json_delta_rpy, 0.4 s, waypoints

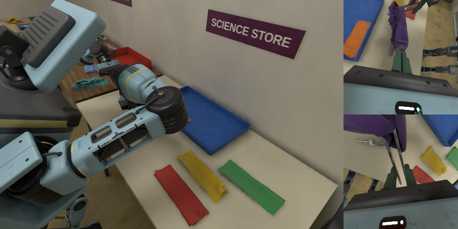R 462 -70 182, 21 -19 -96, 69 -67 28, 22. L 490 181 228, 0 -75 -66, -100 0 0, 2. Base. Camera 119 -638 714, 53 58 -62, 75 -66 2

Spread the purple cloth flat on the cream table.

{"right": {"position": {"x": -1.8, "y": -4.1, "z": 2.6}, "rotation": {"roll": -5.4, "pitch": -7.3, "yaw": 13.0}, "grip": 0.12}, "left": {"position": {"x": -1.9, "y": 8.7, "z": -0.1}, "rotation": {"roll": -2.1, "pitch": -0.2, "yaw": -0.1}, "grip": 0.00}}
